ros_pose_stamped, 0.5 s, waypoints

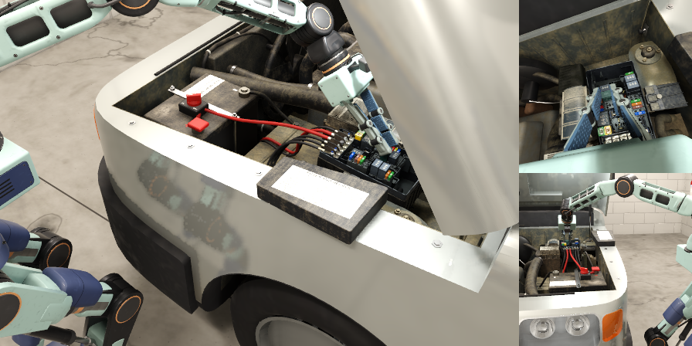R 582 -584 83, 1 -70 -72, -100 0 -1, 21. Camera -238 -823 738, 61 41 -68, 57 -82 2
pose: {position: {x: 0.5818, y: -0.5843, z: 0.0831}, orientation: {x: 0.654, y: -0.655, z: 0.272, w: 0.262}}
gripper: {position: 0.0214}

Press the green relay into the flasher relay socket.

pose: {position: {x: 0.5787, y: -0.5831, z: 0.0451}, orientation: {x: 0.661, y: -0.663, z: 0.249, w: 0.248}}
gripper: {position: 0.0124}
